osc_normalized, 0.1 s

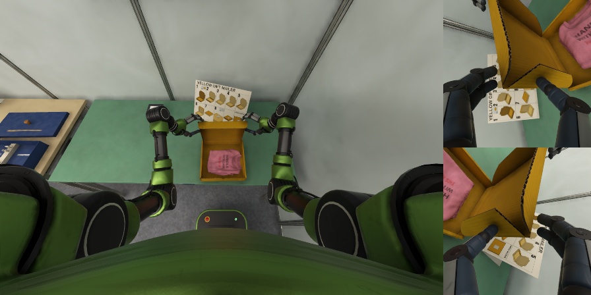R 602 -137 322, 40 78 -48, 41 31 86, 60, tips 0 -39 145, 12 39 146, -12 39 146. L 594 127 322, 45 -75 -48, -43 29 -86, 60, tips 0 39 146, 12 -38 147, -12 -38 147. Base. Head 0 62. Camera 100 0 993, 47 0 -88, 0 -100 0

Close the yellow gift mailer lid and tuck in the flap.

[-0.045, -0.002, -0.013, 0.001, -0.043, 0.005, 0.05, 0.000, 0.000, 0.000, 0.000, 0.000, 0.000, 0.000, 0.000, 0.000, -0.047, -0.001, -0.013, -0.002, -0.047, -0.005, 0.05, 0.000, 0.000, 0.000, 0.000, 0.000, 0.000, 0.000, 0.000, 0.000, 0.000, 0.000, 0.000, 0.000, 0.000]
